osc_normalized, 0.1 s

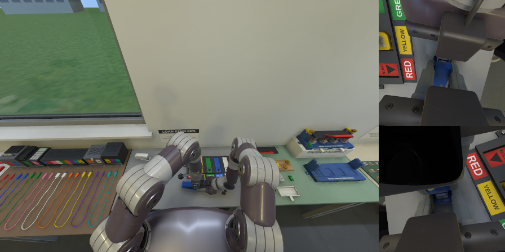R 329 -76 19, 13 72 -68, 99 -17 1, 33. L 332 -59 60, -1 -7 -100, -99 17 0, 28. Base. Camera 24 -5 890, 71 -2 -70, -3 -100 0

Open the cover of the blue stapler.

[0.000, 0.000, 0.000, 0.000, 0.000, 0.000, 0.51, 0.001, 0.026, 0.048, -0.039, 0.010, -0.001, 0.44, 0.000, 0.000, 0.000]
